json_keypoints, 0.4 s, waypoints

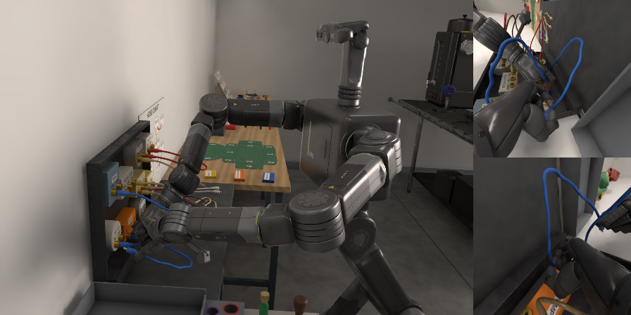R 592 -37 903, 63 -41 -66, 24 91 -34, 0, tips 21 38 105, 19 56 106, 7 45 62, -10 43 56, -22 41 51. L 597 133 948, 69 -18 -70, 25 97 0, 0, tips 17 -37 106, 19 -55 108, 7 -45 63, -10 -43 56, -22 -42 51. Base. Camera 588 1119 1513, -23 -93 -29, -97 22 4
{"right": {"points": [515.9, 11.8, 981.8, 589.7, -46.1, 906.3, 594.4, -27.8, 899.6], "thumb": [21.2, 38.3, 105.1], "index": [19.4, 56.2, 105.9], "middle": [6.7, 45.0, 62.2], "ring": [-9.6, 42.8, 55.9], "little": [-21.9, 41.5, 51.0]}, "left": {"points": [513.6, 155.3, 1031.2, 599.4, 143.1, 947.6, 594.3, 123.7, 947.6], "thumb": [17.2, -37.0, 106.1], "index": [19.1, -55.1, 108.0], "middle": [6.7, -44.8, 62.8], "ring": [-10.2, -43.4, 55.9], "little": [-21.9, -41.7, 50.9]}, "base": [0.0, 0.0, 0.000]}

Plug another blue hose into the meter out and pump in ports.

{"right": {"points": [518.5, 10.1, 981.4, 592.3, -49.9, 907.5, 597.4, -31.8, 900.7], "thumb": [20.5, 57.5, 93.5], "index": [22.6, 36.4, 94.9], "ring": [-9.7, 43.0, 55.8], "little": [-21.4, 41.0, 51.6]}, "left": {"points": [517.0, 153.1, 1030.2, 602.4, 141.7, 946.0, 597.0, 121.1, 946.1], "thumb": [18.3, -43.8, 102.6], "index": [20.2, -47.4, 103.9], "middle": [6.7, -44.5, 63.1], "ring": [-10.3, -43.5, 54.9], "little": [-21.2, -40.8, 51.6]}, "base": [0.4, -0.2, -0.002]}
